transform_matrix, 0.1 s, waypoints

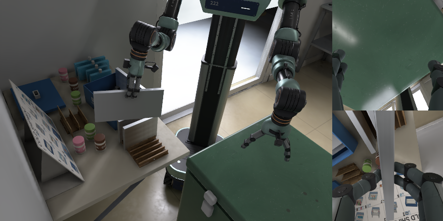R 605 -295 1162, 21 -15 -96, 85 51 11, 12, tips 0 -15 145, 12 14 146, -12 14 146. L 657 238 1086, 0 0 -100, 0 -100 0, 126, tips 0 75 145, 12 -74 147, -12 -74 147. Base. Camera 1374 20 1806, -73 -16 -66, -27 96 7
right matrix: -0.479 0.851 0.214 0.605 0.844 0.513 -0.155 -0.295 -0.242 0.107 -0.964 1.162; gripper: 0.012; thumb: 0.000 -0.015 0.145; index: 0.012 0.014 0.146; middle: -0.012 0.014 0.146
left matrix: 1.000 0.000 -0.003 0.657 0.000 -1.000 0.001 0.238 -0.003 -0.001 -1.000 1.086; gripper: 0.126; thumb: 0.000 0.075 0.145; index: 0.012 -0.074 0.147; middle: -0.012 -0.074 0.147
base: 0.000 0.000 0.000

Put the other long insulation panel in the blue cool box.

right matrix: -0.121 0.983 0.139 0.553 0.969 0.148 -0.200 -0.376 -0.217 0.110 -0.970 1.147; gripper: 0.001; thumb: 0.000 0.006 0.134; index: 0.012 -0.001 0.139; middle: -0.012 -0.003 0.139
left matrix: 1.000 0.000 -0.001 0.657 0.000 -1.000 0.001 0.239 -0.001 -0.001 -1.000 1.086
